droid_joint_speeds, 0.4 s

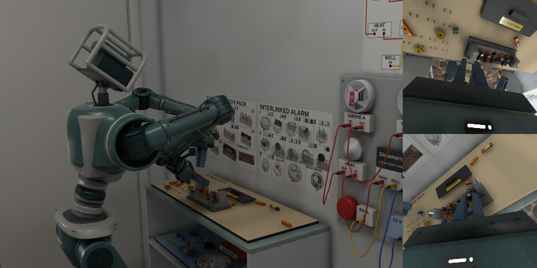R joints 106 4 -125 131 -135 95 -20, 391 -50 119, 78 -12 -61, -31 -92 -22, 13. L joints 105 30 -115 84 -56 77 49, 470 122 144, -26 -18 -95, 10 -98 16, 18. Torso joints 397. Base. Camera -473 -1561 646, 48 85 -19, 87 -50 -3

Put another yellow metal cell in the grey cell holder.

[-0.15, -0.55, -0.21, -0.49, 0.06, 0.27, -0.22, 1.00, 0.00, 0.00, 0.00, 0.00, 0.00, 0.00, 0.00, 0.84, 0.000, 0.000, 0.000, 0.000]
